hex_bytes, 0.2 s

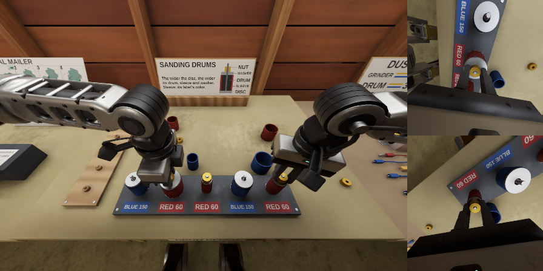R 204 327 161, 0 100 0, -95 0 32, 24. L -88 328 161, 0 100 1, 4 -1 100, 24. Base. Head 0 47. Camera 1264, 0 73 68, 100 0 0

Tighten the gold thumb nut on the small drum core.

8008008007FF7FFD14CDF800800800800800800D00800800800800800
